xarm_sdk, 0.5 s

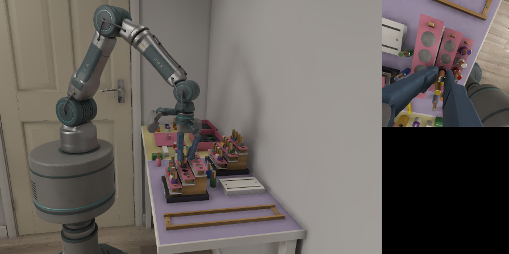R 299 -422 903, -4 1 -100, -93 37 4, 18. Base. Camera -228 -1253 1305, 54 80 -28, 83 -55 3
arm.set_servo_cartesian([299.4, -421.9, 903.0, 177.5, -0.1, -111.7])
arm.set_gripper_position(165)
base.move(0.0, 0.0, 0.0)

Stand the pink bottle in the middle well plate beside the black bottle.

arm.set_servo_cartesian([298.3, -413.7, 929.4, 177.6, -0.1, -111.7])
base.move(0.0, 0.3, 0.0)
